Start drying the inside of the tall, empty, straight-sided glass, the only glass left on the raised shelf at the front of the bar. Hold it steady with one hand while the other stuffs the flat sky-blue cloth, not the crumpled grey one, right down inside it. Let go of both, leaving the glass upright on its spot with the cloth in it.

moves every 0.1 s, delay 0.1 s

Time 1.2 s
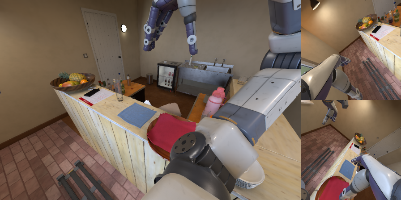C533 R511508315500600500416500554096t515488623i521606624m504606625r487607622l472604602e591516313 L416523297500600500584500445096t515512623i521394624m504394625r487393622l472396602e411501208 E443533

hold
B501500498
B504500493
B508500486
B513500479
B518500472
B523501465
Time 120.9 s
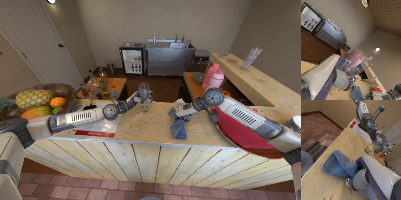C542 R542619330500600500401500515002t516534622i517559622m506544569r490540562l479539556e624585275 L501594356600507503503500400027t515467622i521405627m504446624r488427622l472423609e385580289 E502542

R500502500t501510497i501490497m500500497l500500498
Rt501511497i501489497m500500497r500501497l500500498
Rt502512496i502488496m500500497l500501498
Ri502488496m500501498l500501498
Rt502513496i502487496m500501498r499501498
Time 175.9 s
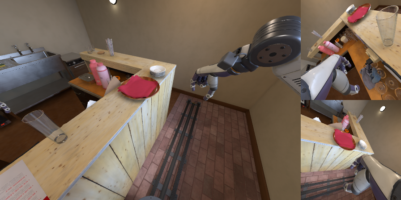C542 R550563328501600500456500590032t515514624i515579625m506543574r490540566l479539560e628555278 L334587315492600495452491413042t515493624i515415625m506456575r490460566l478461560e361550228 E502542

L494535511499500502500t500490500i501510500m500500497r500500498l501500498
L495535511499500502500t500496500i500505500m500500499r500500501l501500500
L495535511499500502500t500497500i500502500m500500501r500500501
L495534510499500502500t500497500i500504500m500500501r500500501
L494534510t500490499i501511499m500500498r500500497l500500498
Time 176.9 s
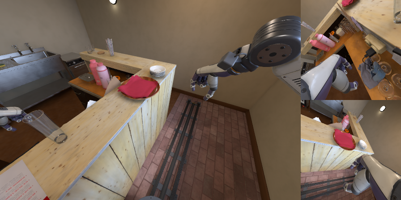C542 R550563327501600500456501590032t515514624i515579625m506543574r490540566l479539560e628555278 L329616324487599491453486413027t515483624i515425625m506457574r490460566l479461560e360555239 E502542

hold
L501512500499500499500
L501524500499500498500
L502532500499500497500
L501531499499500497500
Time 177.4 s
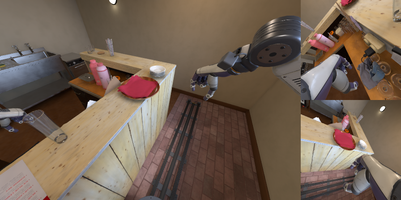C542 R550563328501600500456500590032t515514624i515579625m506543574r490540566l479539560e628555278 L330620324488599490452486413027t515482624i515424625m506456574r490460566l479461560e360556240 E502542

L502531499498500498500
L502531499498500498500
L502530499499500498500
L502530499499500498500
L502528499499500498500
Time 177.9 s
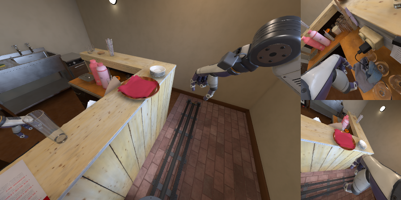C542 R550563328501600500456500590032t515514624i515579625m506543574r490540566l479539560e628555278 L331635324492599488452486414027t515482624i515424625m506456574r490460566l479461560e361560245 E502542

L503526499
L502524498
L503522499
L503521498
L504520498
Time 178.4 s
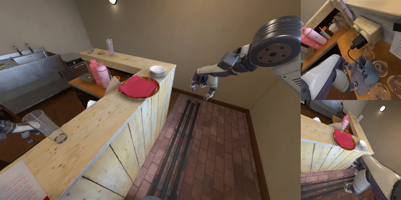C542 R550563328501600500456500590032t515514624i515579625m506543574r490540566l479539560e628555278 L332648323494599487452486414027t515482624i515424625m506456574r490460566l479461560e362565249 E502542

L504520498500500499500
L503518498
L501512499
hold
hold
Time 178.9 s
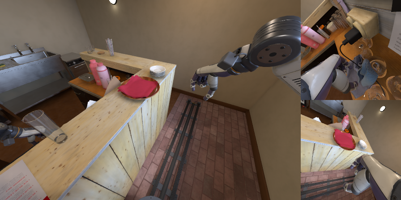C542 R550563328501600500456500590032t515514624i515579625m506543574r490540566l479539560e628555278 L333657322495599487452486414027t515482624i515424625m506456574r490460566l479461560e363569251 E502542

hold
L501501500
L501503500
L502505500
L501506499
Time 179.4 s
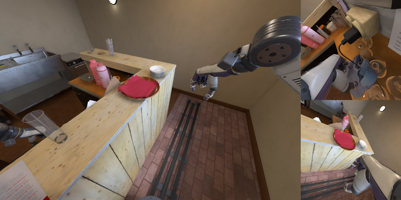C542 R550563328501600500456500590032t515514624i515579625m506543574r490540566l479539560e628555278 L334658322495599487452486414027t515482624i515424625m506456574r490460566l479461560e363569251 E502542

L501507499
L501507499
L502506500
L502506500
L502506500
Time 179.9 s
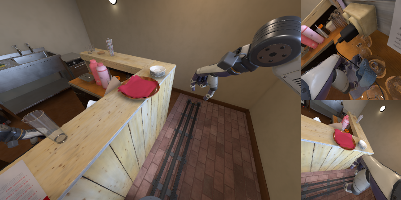C542 R550563328501600500456500590032t515514624i515579625m506543574r490540566l479539560e628555278 L334661322495599487452486414027t515482624i515424625m506456574r490460566l479461560e363570252 E502542

L502506499
L502506499
L502506499
L501506499500500501500
L501506499
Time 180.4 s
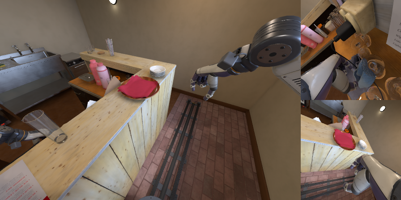C542 R550563328501600500456500590032t515514624i515579625m506543574r490540566l479539560e628555278 L335664322495599487452486414027t515482624i515424625m506456574r490460566l479461560e363571252 E502542

L501507500e501500504
L501507500
L501506500
L502506499
L501506500
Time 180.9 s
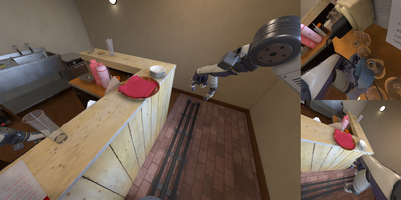C542 R550563328501600500456500590032t515514624i515579625m506543574r490540566l479539560e628555278 L336667321494599487452486414027t515482624i515424625m506456574r490460566l479461560e364572253 E502542

L501506500
L501507500
L500507499
L500506500
L500506500
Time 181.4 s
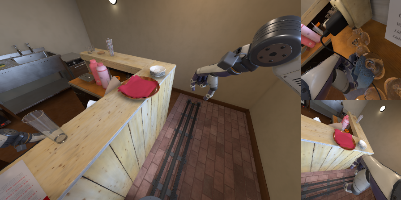C542 R550563328501600500456500590032t515514624i515579625m506543574r490540566l479539560e628555278 L336670321494599487452486414027t515482624i515424625m506456574r490460566l479461560e364574254 E502542

L501506500
L501506500
L501506500
L500507499
L500507499
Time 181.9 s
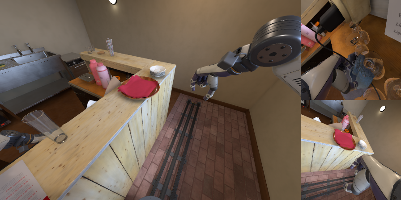C542 R550563328501600500456500590032t515514624i515579625m506543574r490540566l479539560e628555278 L336673321494599487452486414027t515482624i515424625m506456574r490460566l479461560e365576255 E502542

L500507500
L501506500
L501506500
L500506500
L500507500e503509500
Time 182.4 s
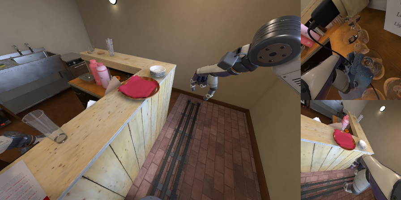C542 R550563328501600500456500590032t515514624i515579625m506543574r490540566l479539560e628555278 L337676321494599487452486414027t515482624i515424625m506456574r490460566l479461560e366578257 E502542

hold
hold
hold
hold
hold
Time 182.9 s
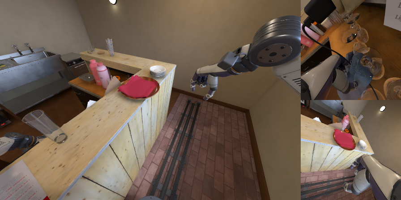C542 R550563328501600500456500590032t515514624i515579625m506543574r490540566l479539560e628555278 L337678321494599487452486414027t515482624i515424625m506456574r490460566l479461560e367581257 E502542

hold
Lt500497500i500502500
Lt500495500i500504500
Lt500495500i500504500
Lt500496500i500504500
